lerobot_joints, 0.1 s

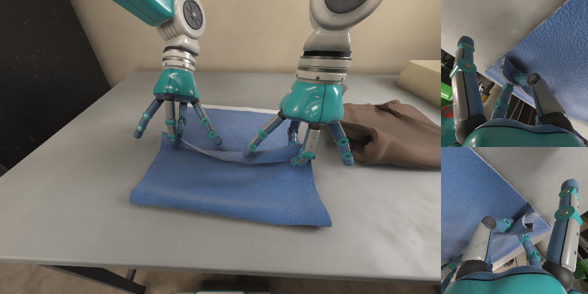R joints 105 34 -125 105 -59 42 73, 355 -128 838, -24 4 -97, -96 13 24, 4, tips 0 -9 120, 87 0 116, 0 8 119, -81 0 120. L joints 93 16 -118 59 -39 81 34, 410 90 835, -55 9 -83, 82 -12 -56, 0, tips 0 6 124, 81 0 120, 0 -7 127, -86 0 117. Torso joints 449. Base. Head 0 43. Camera 160 0 1047, 73 0 -68, 0 -100 0
{"right_j1.pos": 105.1, "right_j2.pos": 33.5, "right_j3.pos": -125.1, "right_j4.pos": 105.0, "right_j5.pos": -59.5, "right_j6.pos": 41.9, "right_j7.pos": 72.8, "right_grip.pos": 3, "right_thumb_x.pos": 0.0, "right_thumb_y.pos": -9.1, "right_thumb_z.pos": 119.7, "right_index_x.pos": 86.9, "right_index_y.pos": 0.0, "right_index_z.pos": 116.0, "right_middle_x.pos": 0.0, "right_middle_y.pos": 8.2, "right_middle_z.pos": 119.2, "right_ring_x.pos": -81.1, "right_ring_y.pos": 0.0, "right_ring_z.pos": 119.6, "left_j1.pos": 93.0, "left_j2.pos": 15.6, "left_j3.pos": -117.6, "left_j4.pos": 58.5, "left_j5.pos": -39.3, "left_j6.pos": 81.2, "left_j7.pos": 33.7, "left_grip.pos": 0, "left_thumb_x.pos": 0.0, "left_thumb_y.pos": 6.2, "left_thumb_z.pos": 123.7, "left_index_x.pos": 80.6, "left_index_y.pos": 0.0, "left_index_z.pos": 119.7, "left_middle_x.pos": 0.0, "left_middle_y.pos": -6.6, "left_middle_z.pos": 127.5, "left_ring_x.pos": -86.1, "left_ring_y.pos": 0.0, "left_ring_z.pos": 116.8, "t1.pos": 448.7, "forward.pos": 0.0, "left.pos": 0.0, "turn_left.pos": 0.0, "pan.pos": 0.0, "tilt.pos": 43.0}

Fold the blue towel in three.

{"right_j1.pos": 107.5, "right_j2.pos": 31.8, "right_j3.pos": -127.8, "right_j4.pos": 106.1, "right_j5.pos": -63.6, "right_j6.pos": 38.0, "right_j7.pos": 77.5, "right_grip.pos": 39, "right_thumb_x.pos": 0.0, "right_thumb_y.pos": -32.7, "right_thumb_z.pos": 122.9, "right_index_x.pos": 94.9, "right_index_y.pos": 0.0, "right_index_z.pos": 109.5, "right_middle_x.pos": 0.0, "right_middle_y.pos": 33.5, "right_middle_z.pos": 122.8, "right_ring_x.pos": -94.9, "right_ring_y.pos": 0.0, "right_ring_z.pos": 109.8, "left_j1.pos": 96.5, "left_j2.pos": 18.8, "left_j3.pos": -118.6, "left_j4.pos": 68.1, "left_j5.pos": -42.9, "left_j6.pos": 71.0, "left_j7.pos": 38.2, "left_grip.pos": 39, "left_thumb_x.pos": 0.0, "left_thumb_y.pos": 33.6, "left_thumb_z.pos": 123.6, "left_index_x.pos": 92.1, "left_index_y.pos": 0.0, "left_index_z.pos": 112.0, "left_middle_x.pos": 0.0, "left_middle_y.pos": -33.7, "left_middle_z.pos": 122.1, "left_ring_x.pos": -93.4, "left_ring_y.pos": 0.0, "left_ring_z.pos": 111.3, "t1.pos": 448.7, "forward.pos": 0.1, "left.pos": 0.0, "turn_left.pos": 0.0, "pan.pos": 0.0, "tilt.pos": 42.9}
